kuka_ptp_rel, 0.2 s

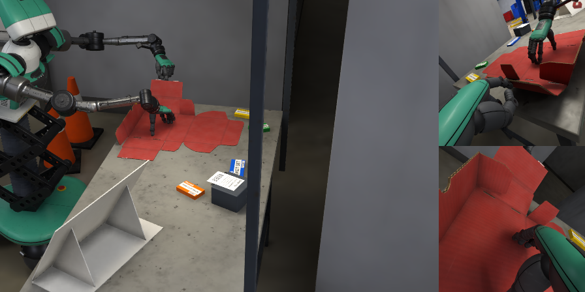R joints 84 6 -43 35 75 -74 -62, 692 -35 795, 3 3 -100, 24 97 3, 96, tips 15 -13 122, 21 106 124, 4 106 125, -13 107 122, -28 104 102. L joints 65 58 -42 78 108 -63 -34, 618 287 856, 1 -35 -94, -74 62 -24, 0, tips 33 -78 94, 31 -112 120, 5 -40 64, -10 -38 59, -22 -38 54. Torso joints 152. Base. Camera 1365 -2208 2071, -16 84 -52, 98 18 0

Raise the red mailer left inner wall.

R: SET_middle({middle_x 0.7, middle_y 0.9, middle_z 0.4})
L: PTP_REL {A1 3.54, A2 -1.09, A3 -1.38, A4 4.74, A5 -4.75, A6 -0.55, A7 7.59}
L: GRIP(0.1)
L: SET_index({index_x 0.5, index_y -1.8, index_z -0.8})
